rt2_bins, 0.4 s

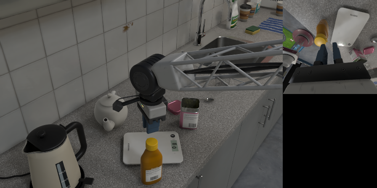R 899 -292 215, 1 -1 -100, 69 -73 1, 19. Camera 669 367 802, 30 -77 -56, -93 -36 -1

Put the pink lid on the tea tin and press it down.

0 132 61 129 128 128 137 38
